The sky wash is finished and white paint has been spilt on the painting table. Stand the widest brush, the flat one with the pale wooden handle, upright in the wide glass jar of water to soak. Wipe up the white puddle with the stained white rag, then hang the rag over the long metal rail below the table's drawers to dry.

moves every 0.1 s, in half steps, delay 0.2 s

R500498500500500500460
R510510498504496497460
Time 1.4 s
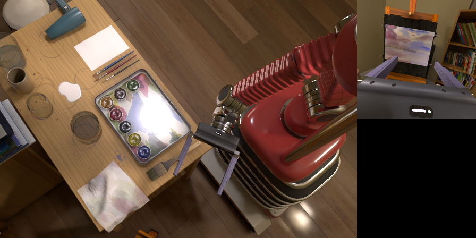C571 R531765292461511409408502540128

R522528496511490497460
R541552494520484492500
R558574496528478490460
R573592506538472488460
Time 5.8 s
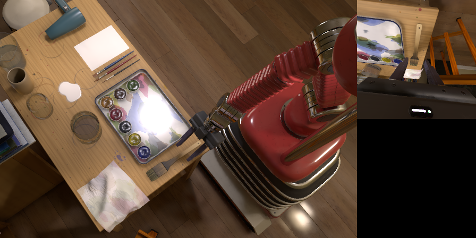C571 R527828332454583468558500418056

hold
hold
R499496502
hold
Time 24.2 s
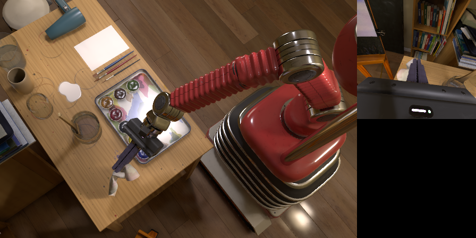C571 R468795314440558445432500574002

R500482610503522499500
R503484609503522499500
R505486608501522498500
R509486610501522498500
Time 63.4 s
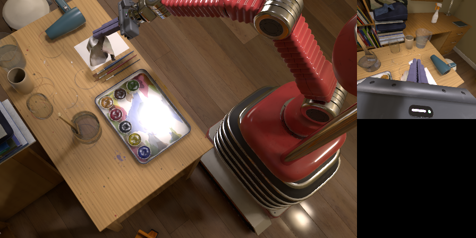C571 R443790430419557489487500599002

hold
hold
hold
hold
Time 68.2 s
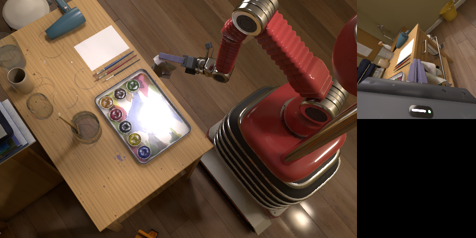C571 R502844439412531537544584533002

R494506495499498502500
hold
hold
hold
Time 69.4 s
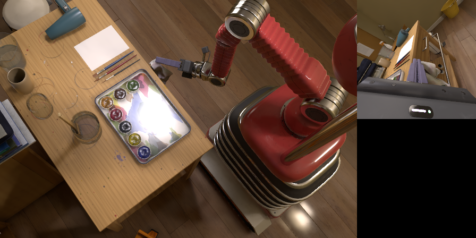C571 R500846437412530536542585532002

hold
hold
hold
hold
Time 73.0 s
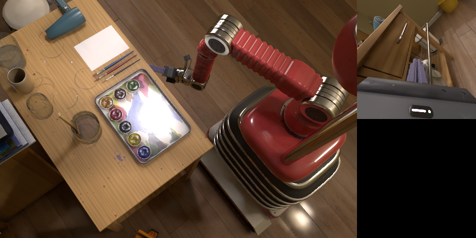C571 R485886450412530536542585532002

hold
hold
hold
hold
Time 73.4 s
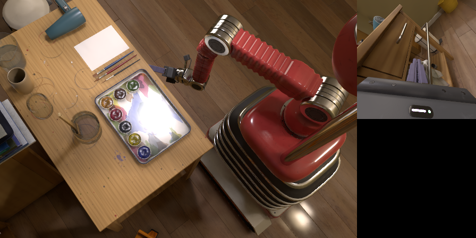C571 R485886449412530536542585532002

hold
hold
hold
hold
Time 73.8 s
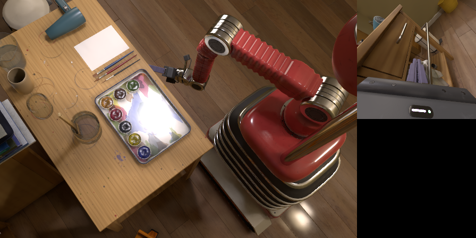C571 R485886449412530536542585532002

hold
hold
hold
hold
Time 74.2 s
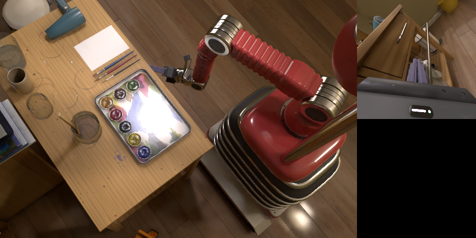C571 R485886449412530536542585532002

hold
hold
hold
R502498501
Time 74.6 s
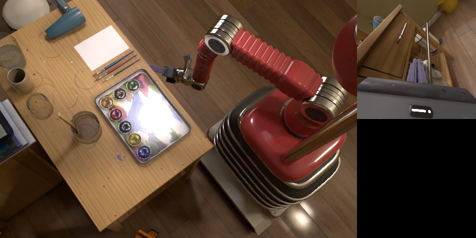C571 R485886449412530536542585532002

R515498510
R529498522
R537500528
R539504529
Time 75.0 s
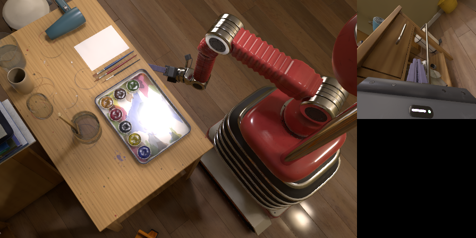C571 R488886452412530536542585532002

R536516527
R532526525
R524534519
R517540511
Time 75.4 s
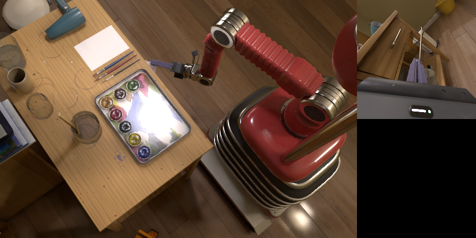C571 R496890458412530535542585532002

R505544503
R497542496
R489536490
R484528487
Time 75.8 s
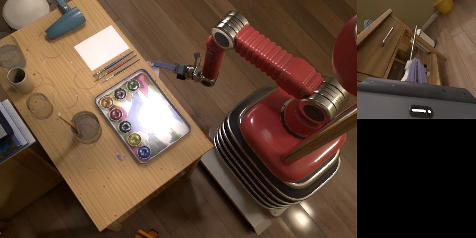C571 R497899459411530535542585532002

R482520486
R487514486
R493508492
R496504495
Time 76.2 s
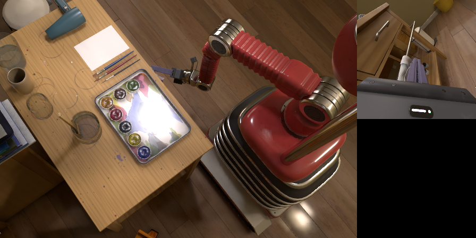C571 R494905456412530536542585532002

hold
hold
hold
hold
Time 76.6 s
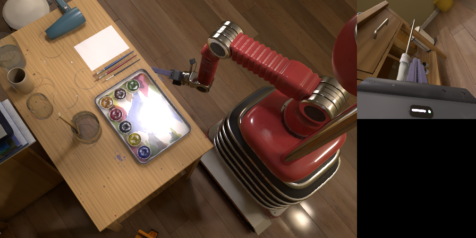C571 R493906456412530536542585532002

hold
hold
hold
hold
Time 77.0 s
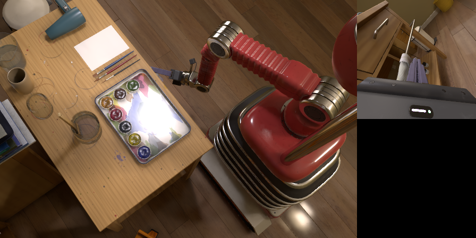C571 R493906456412530536542585532002

hold
hold
hold
hold
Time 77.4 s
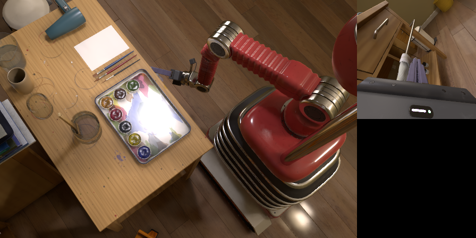C571 R493906456412530536542585532002

hold
hold
hold
hold
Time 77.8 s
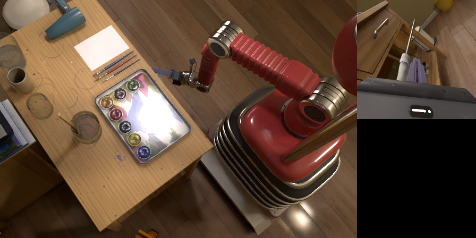C571 R493906456412530536542585532002

hold
hold
hold
hold
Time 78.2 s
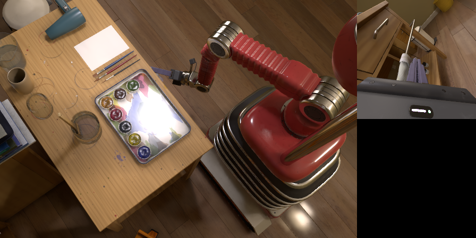C571 R493906456412530536542585532002

hold
R500500500
R500504500
hold
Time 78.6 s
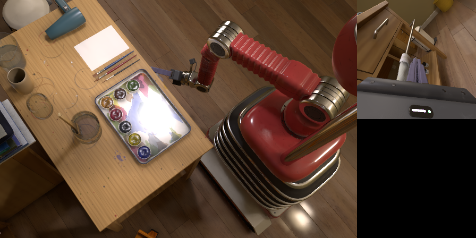C571 R493906456412530536542585532002

hold
hold
hold
hold
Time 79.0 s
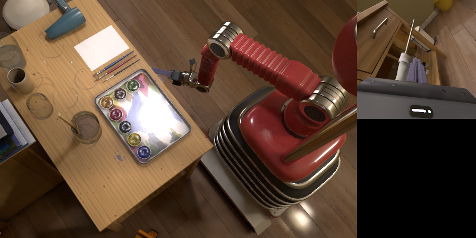C571 R493906456412530536542585532002

hold
hold
R500498500500500500520
hold
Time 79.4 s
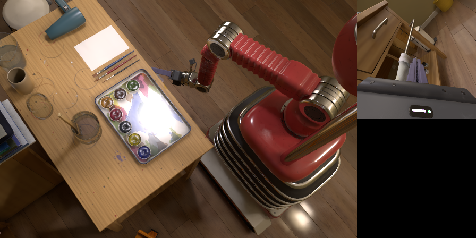C571 R493906456412530536542585532002

hold
hold
hold
hold
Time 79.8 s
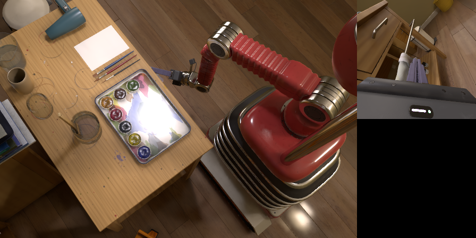C571 R493906456412530536542585532009

hold
hold
hold
hold
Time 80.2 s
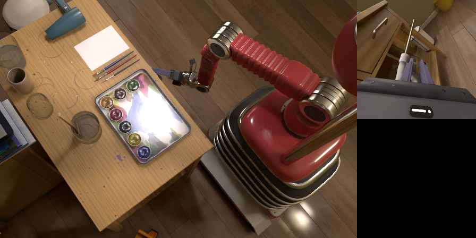C571 R493906456412530536542585532022

hold
hold
hold
R514502507500500500540
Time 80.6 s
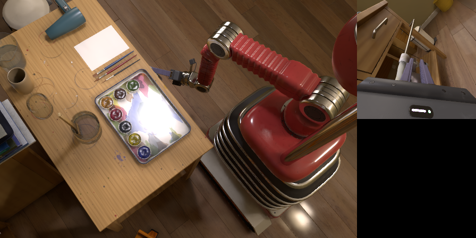C571 R493906456412530536542585532022

R531506514500500500540
R540508518500500500540
R544504520501500498540
R556488522505500496540
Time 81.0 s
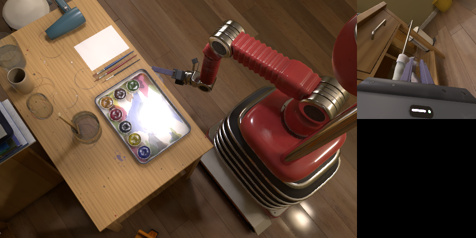C571 R499908458412530536542585532029

R569470524506500492532
R576448523509500487500
R578434519513500484500
R571432516513500484500
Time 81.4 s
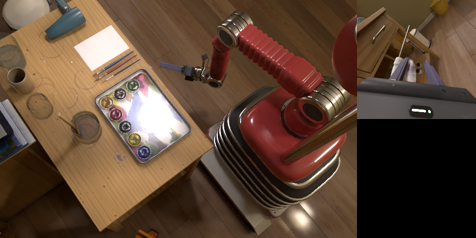C571 R513903463414534537547581536065

R562440516512500486500
R544456511507500490500
R527474505505500494500
R514486503
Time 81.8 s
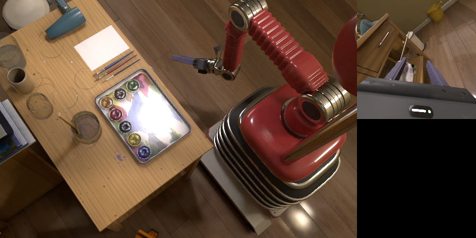C571 R526890466418540540555572542070

R505490503
R502494501
hold
hold
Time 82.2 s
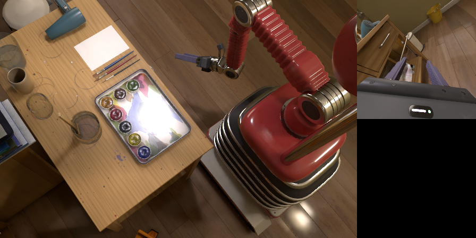C571 R528888467418540541556571543070

hold
hold
hold
hold
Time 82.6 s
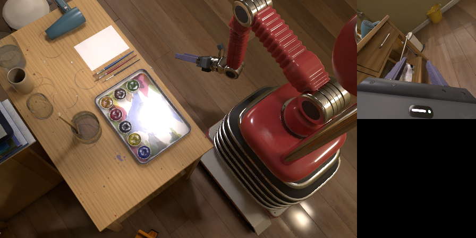C571 R528889467418540541556571543070

hold
hold
hold
hold
